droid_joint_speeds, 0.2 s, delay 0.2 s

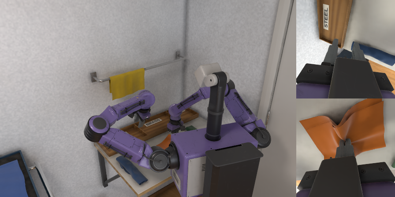R joints 136 -12 33 91 -6 -55 40, 476 10 46, 0 0 -100, 35 -94 0, 3. L joints 154 58 50 128 -50 -99 20, 449 244 231, 40 15 -91, -85 -31 -43, 36. Torso joints 678. Base. Camera -752 485 1001, 87 -22 -45, -26 -97 -3

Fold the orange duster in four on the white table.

[0.16, 0.14, 0.09, -0.02, 0.15, -0.24, 0.01, 0.99, 0.00, 0.00, 0.00, 0.00, 0.00, 0.00, 0.00, 0.61, 0.000, 0.000, 0.000, 0.00]
